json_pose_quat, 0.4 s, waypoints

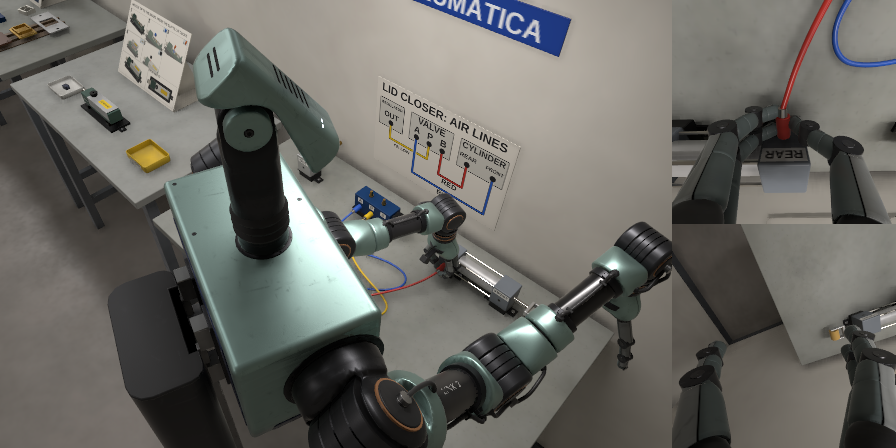R 619 -146 302, 0 0 -100, 0 100 0, 126, tips 0 -75 146, 12 74 147, -12 74 147. L 581 260 54, 12 4 -99, -26 97 1, 8, tips 0 13 144, 12 -12 146, -12 -13 146. Base. Camera -49 -423 1173, 29 62 -73, 90 -43 -1
{"right": {"position": [0.619, -0.146, 0.302], "rotation": [0.000, 0.000, -1.000, 0.000], "gripper": 0.126, "thumb": [0.000, -0.075, 0.146], "index": [0.012, 0.074, 0.147], "middle": [-0.012, 0.074, 0.147]}, "left": {"position": [0.581, 0.260, 0.054], "rotation": [0.060, -0.132, 0.989, 0.011], "gripper": 0.008, "thumb": [0.000, 0.013, 0.144], "index": [0.012, -0.012, 0.146], "middle": [-0.012, -0.013, 0.146]}, "base": [0.000, 0.000, 0.000]}

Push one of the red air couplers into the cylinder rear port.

{"right": {"position": [0.621, -0.146, 0.302], "rotation": [0.001, 0.000, -1.000, 0.000]}, "left": {"position": [0.590, 0.264, 0.057], "rotation": [0.065, -0.131, 0.989, 0.012], "gripper": 0.000, "thumb": [0.000, -0.013, 0.129], "index": [0.012, 0.010, 0.135], "middle": [-0.012, 0.010, 0.135]}}
